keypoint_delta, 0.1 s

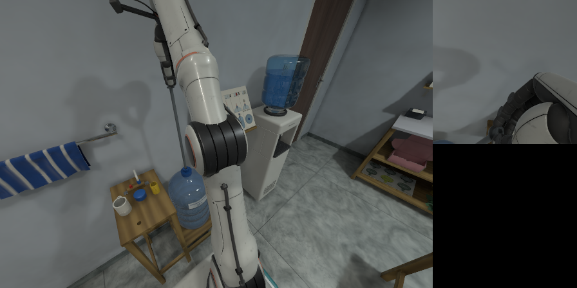R -184 141 615, 0 100 -1, -27 1 96, 5, tips 22 52 177, 34 82 179, 9 76 178, -15 61 79, -31 59 72. Base. Camera 698, 0 60 80, 100 0 0

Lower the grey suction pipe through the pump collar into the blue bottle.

R501503502499499507502499497t503511497i498490497m500499500r500500499l501499501 B500500500
